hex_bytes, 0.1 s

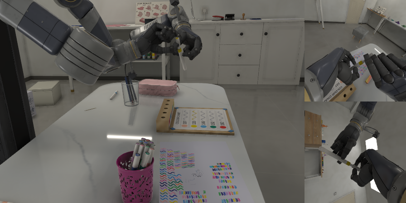R 86 90 824, 90 4 -43, 36 -62 70, 1, tips 17 34 107, 19 55 108, 6 45 62, -10 43 56, -22 42 51. L 89 142 853, -49 59 -64, -83 -8 56, 1, tips 16 -34 106, 19 -56 108, 6 -45 63, -10 -43 56, -22 -42 51. Base. Camera 404, -1 33 95, 100 3 0

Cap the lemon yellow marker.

800800800800800800FFE8008008008008008008008008008008008008008008008097FF801800800800FFF800800800800800800800800800800800800800800800800800800
